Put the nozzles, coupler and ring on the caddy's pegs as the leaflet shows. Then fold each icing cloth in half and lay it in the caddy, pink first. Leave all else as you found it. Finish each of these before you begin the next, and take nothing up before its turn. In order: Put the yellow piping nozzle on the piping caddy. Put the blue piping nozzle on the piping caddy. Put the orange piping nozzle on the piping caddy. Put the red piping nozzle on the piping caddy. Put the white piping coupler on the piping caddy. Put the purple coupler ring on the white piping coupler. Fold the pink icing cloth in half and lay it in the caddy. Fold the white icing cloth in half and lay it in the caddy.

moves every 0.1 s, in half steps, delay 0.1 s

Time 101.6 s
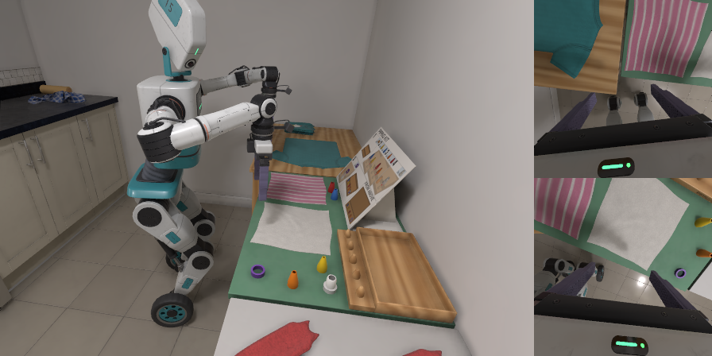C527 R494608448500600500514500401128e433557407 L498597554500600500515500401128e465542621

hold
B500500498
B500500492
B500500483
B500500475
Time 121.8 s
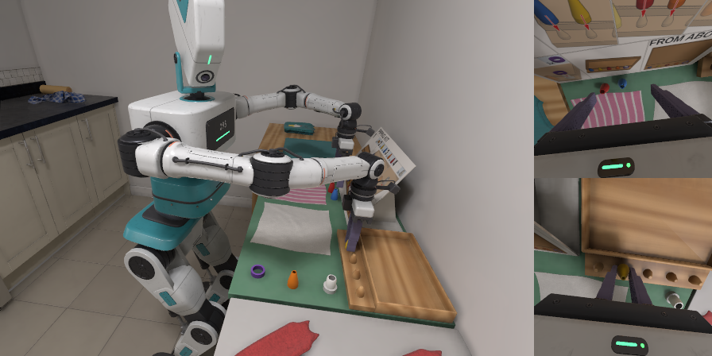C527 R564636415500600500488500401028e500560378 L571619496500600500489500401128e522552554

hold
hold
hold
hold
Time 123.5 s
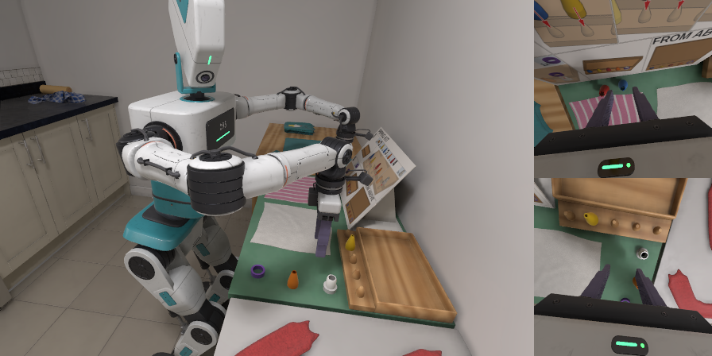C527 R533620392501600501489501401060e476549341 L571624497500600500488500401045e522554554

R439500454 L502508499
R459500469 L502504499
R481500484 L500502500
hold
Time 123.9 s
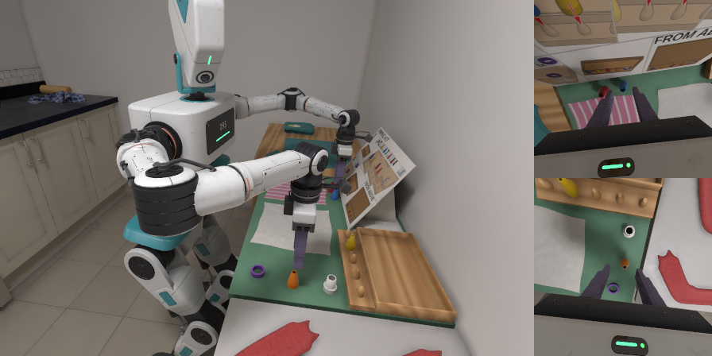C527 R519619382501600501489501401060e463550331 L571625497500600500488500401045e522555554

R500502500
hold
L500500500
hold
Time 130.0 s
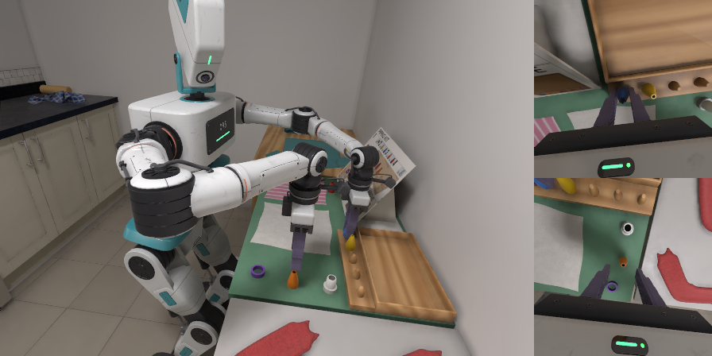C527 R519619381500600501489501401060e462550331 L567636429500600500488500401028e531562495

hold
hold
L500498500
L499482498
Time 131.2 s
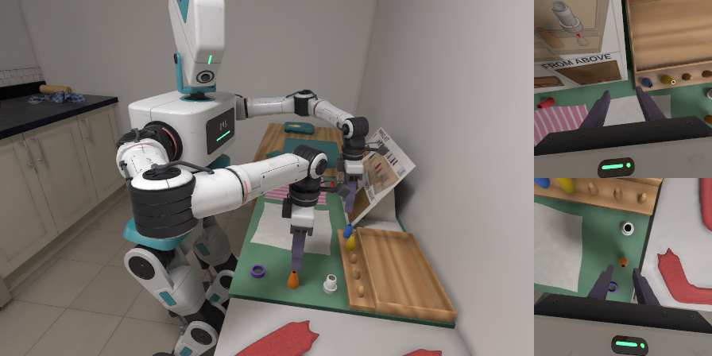C527 R519621381500600500489500401046e462550331 L568620449510599499488500401060e533551516

R500508500 L507498599499500488500
R498508501 L507500599499500488500
R498508501 L505500598499500488500
R500508500 L505498600501500489500
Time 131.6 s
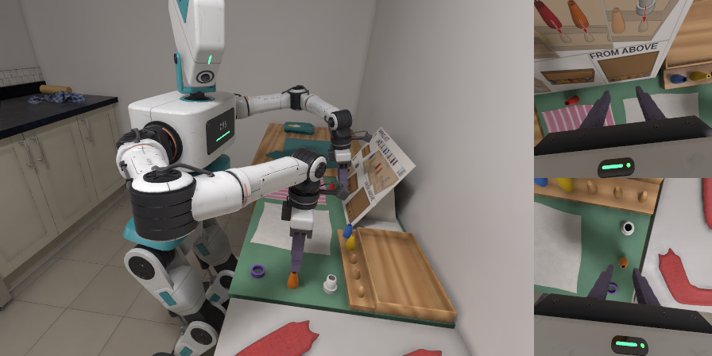C527 R519623381500600501489501401046e462551331 L570620474522598497488499401060e526551546

R500508500498502499500 L507496599501500489500
R500508500 L507496597499500488500
R500506500500500500500 L505498598499500488500e441508581
R500506500 L506498594499498488500e438504572
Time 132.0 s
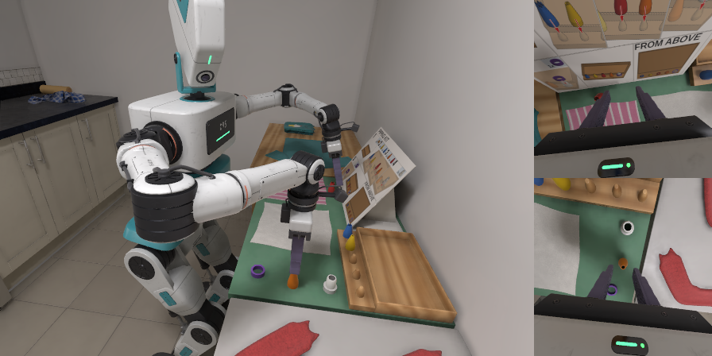C527 R519625381501600500488500401046e463552331 L571619494530595496488500401060e518552561

R500506500e503494503 L505498583499498490500
R500504500 L504498563500500492500
R500502500 L503498543
L501500520501500498500
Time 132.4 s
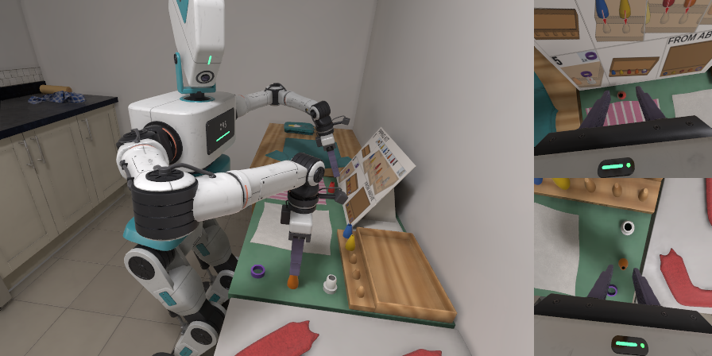C527 R519626381501600500488500401046e463551331 L572618511537593495488500401060e504554576

hold
hold
hold
R500522500
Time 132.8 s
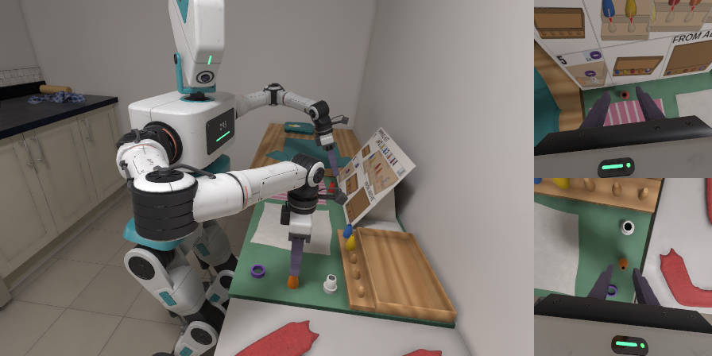C527 R519626381500600500488500401046e463551331 L572618512538593496488500401060e503555576

R502542499
R502554499
R499556498501500502500
R500546500
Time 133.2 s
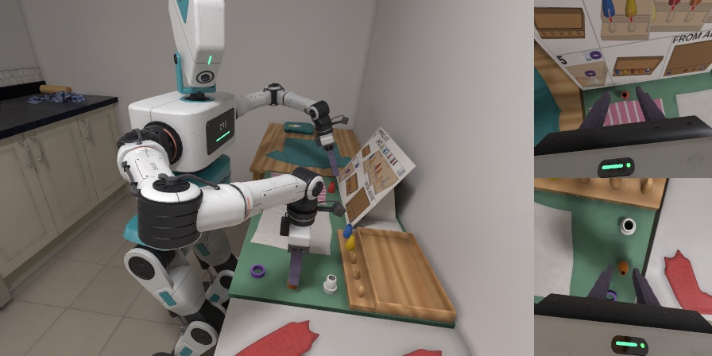C527 R519635381500600500488500401046e464555331 L572618512538593496488500401060e503555576

R500530500
R500516500
hold
hold
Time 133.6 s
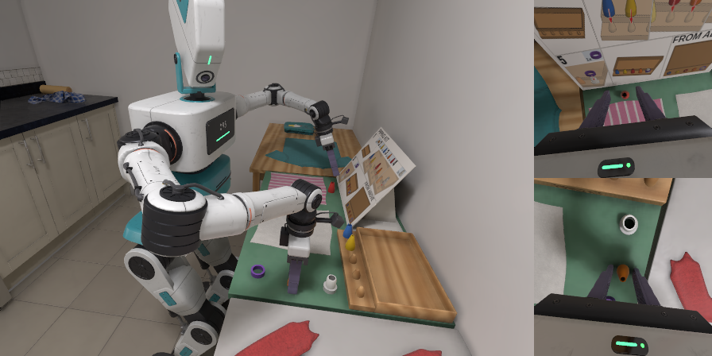C527 R519641381499600500488500401046e465558332 L572618512538593496488500401060e503555576

R500500500500500500460
R500500500500500500460
R500500500500500500460
R500500500500500500460
R500500500500500500490
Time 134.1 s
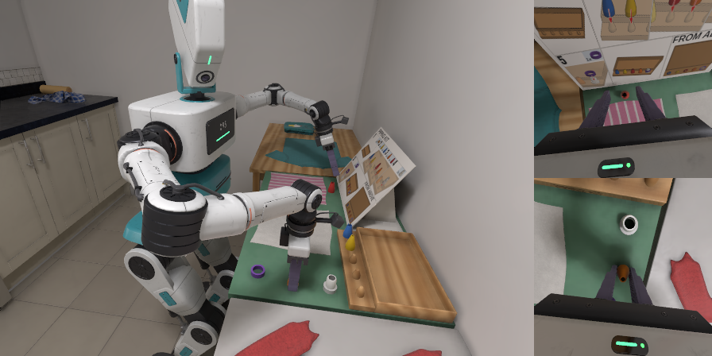C527 R519641381499600500488500401028e465558332 L572618512538593496488500401060e503555576

R500500500500500500490
R500496500500500500490
R500482500
R500464500
R502440499
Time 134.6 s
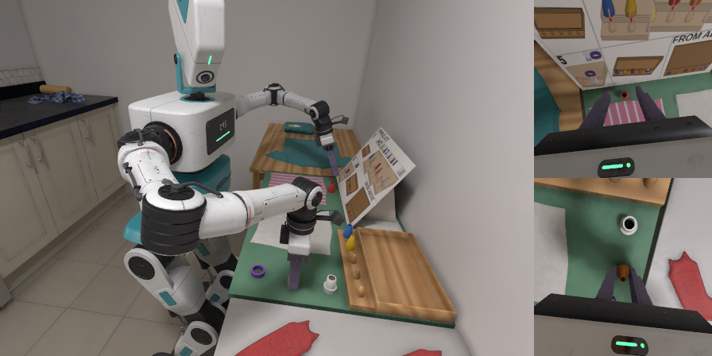C527 R519638381500600500488500401028e464557331 L572618511538593496488500401060e503555576

R509426502
R532432504
R562448507e541470531
R581474510
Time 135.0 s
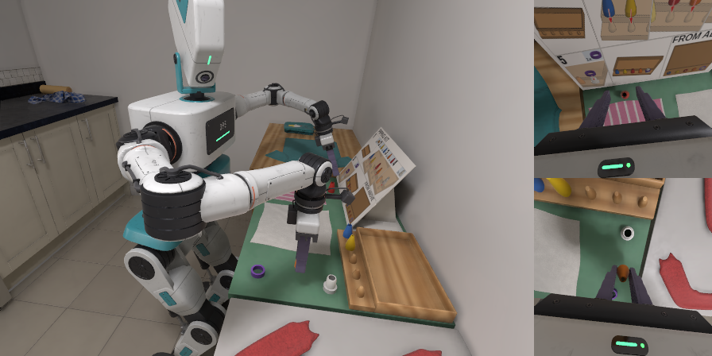C527 R524624381499600500488500401028e465552332 L572618512538593496488500401060e503555576

R592494511
R594506511
R594508511499500496500
R591506509
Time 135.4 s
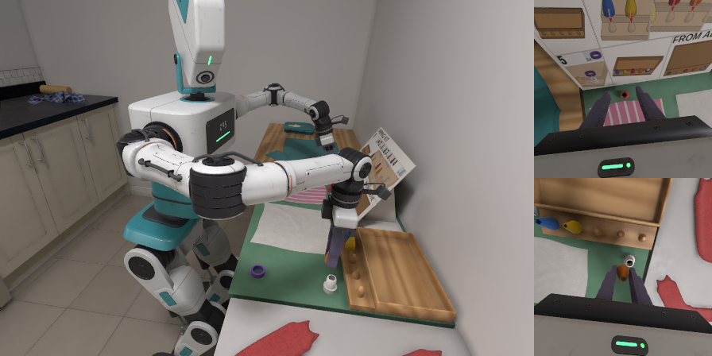C527 R544622384498600500488500401028e479551344 L572618511538593496488500401060e503555576

R581504508
R562504507
R540504504
R521504501
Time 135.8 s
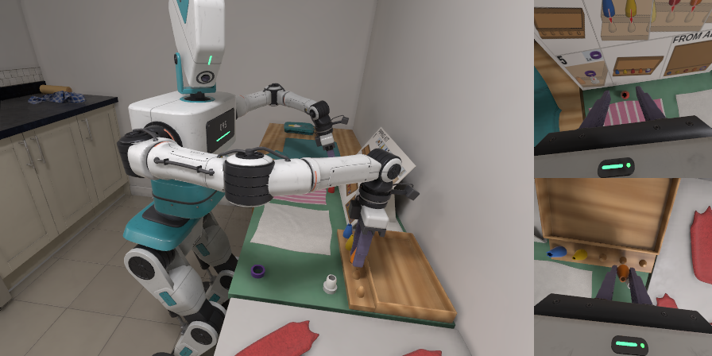C527 R560623386499600500488500401028e490553357 L572618512538593496488500401060e503555576

hold
hold
hold
R500520500
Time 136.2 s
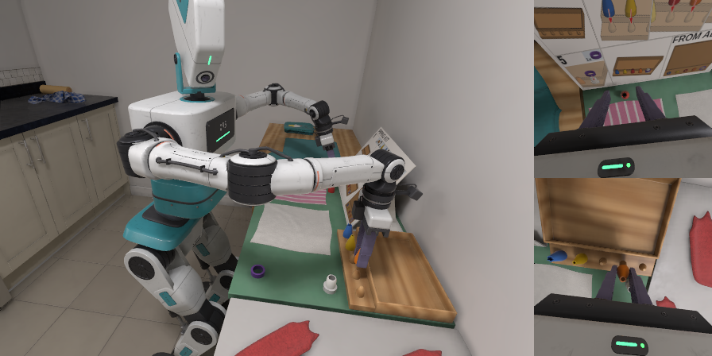C527 R561623386500600500488500401028e491553359 L572618511538593496488500401060e503555576

R500540500
R500548500
R500546500
R500538500
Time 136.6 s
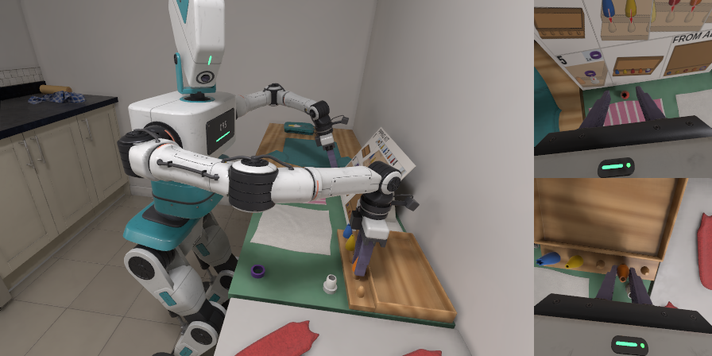C527 R561631386500600500488500401028e492557359 L572618512538593496488500401060e503555576

R498526501
R500512500
hold
hold
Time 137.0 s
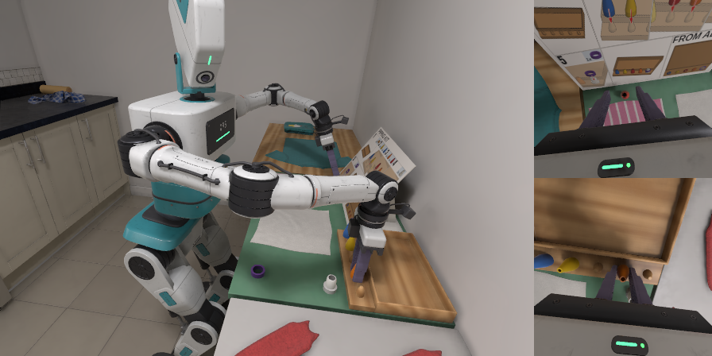C527 R561636386500600500488500401028e492560359 L572618512538593496488500401060e503555576

hold
R500500500500500500514
hold
hold
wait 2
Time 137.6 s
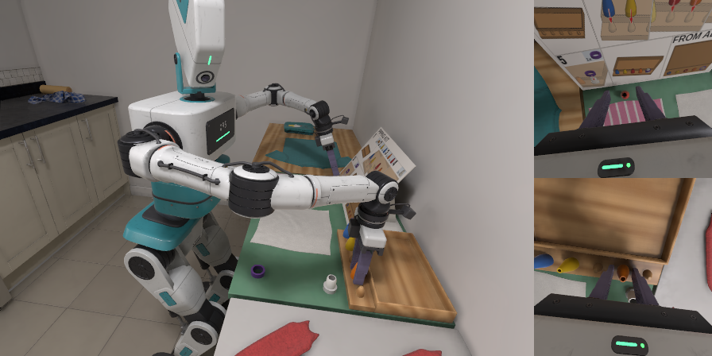C527 R561636386500600500488500401042e492560359 L572618512538593496488500401060e503555576

hold
R500490500
R500472500
R497450497500500500518 L500500500500500500485
R493428489500502500500 L501502502
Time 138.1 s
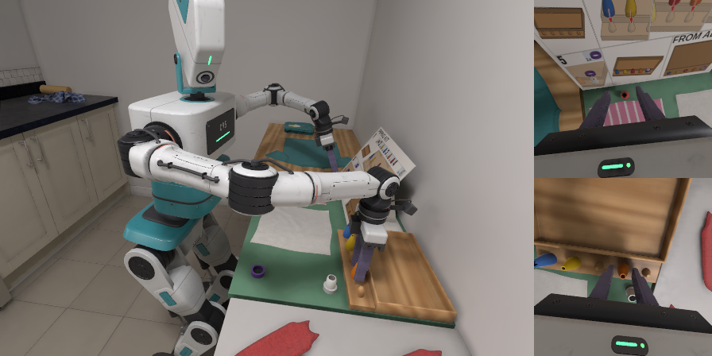C527 R561632386500600500488500401042e492558358 L572618512538593496488500401060e503555576

R483428467 L500506500
R470446440500502500500e466466455 L500510500
R461464421500504500500 L499512498
R457474414501504502500 L500512500
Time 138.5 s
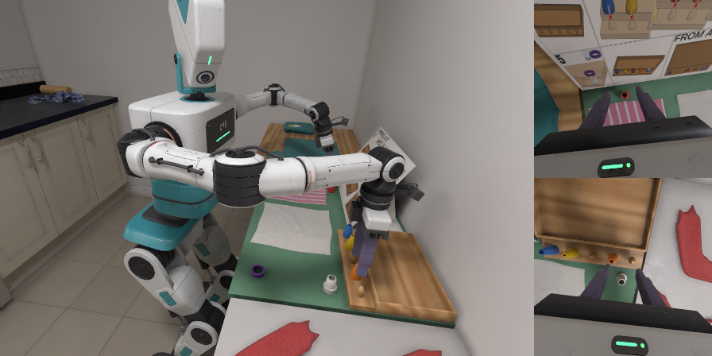C527 R556618376501600500486500401060e487551352 L572620512538593496488500401058e503555576

R457478412501504502500 L500512500
R457478412501504502500 L500514500
R457478414499504502500 L498514501501500502500
R459480420498504501500 L500512500
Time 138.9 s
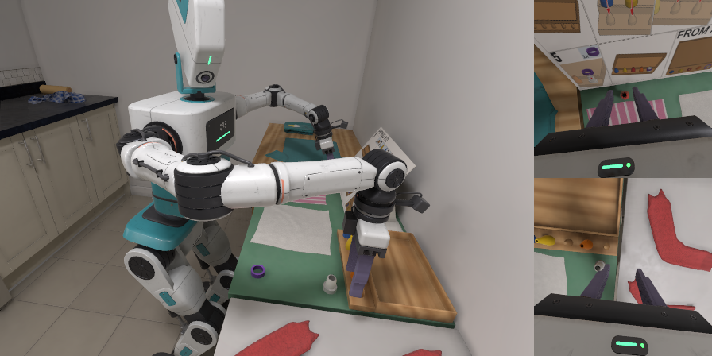C527 R547613356500600500483500401060e475549340 L572623512537593496488500401045e504556576

R466484434500504500500 L500510500
R475488453 L500506500
R487492472 L500504500
hold
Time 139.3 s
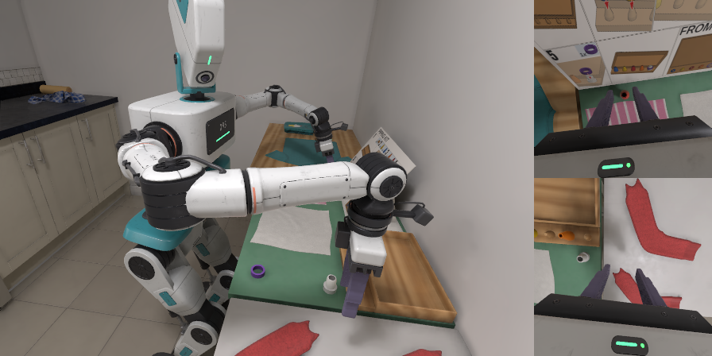C527 R540610343500600500481500402060e466548333 L572625512537593496488500401045e504556576

hold
R500500500
hold
L500510500
L500530500
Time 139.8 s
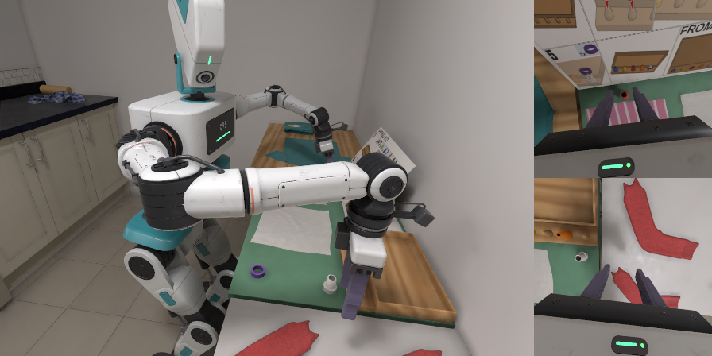C527 R539609343500600500481500402060e465548333 L572625512537593496488500401045e504556576

L500548500
L500556500498500499500
L500552500
L498538501
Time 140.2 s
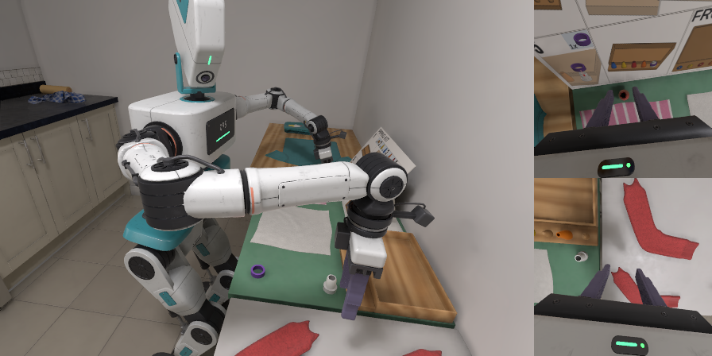C527 R539609343500600500481500402060e465548333 L572636512537593495488500401045e505560575

L499522498
L500510500
hold
hold
